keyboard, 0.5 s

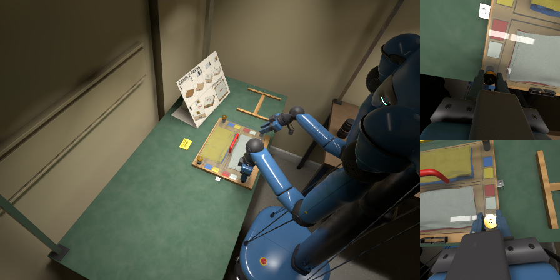R 397 1016 983, -57 80 19, 31 0 95, 28. L 265 1023 666, 1 100 -1, 40 0 92, 27. Base. Camera 1069, 7 75 65, 100 -9 0

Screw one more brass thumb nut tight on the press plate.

R> x28 L> e33 x7
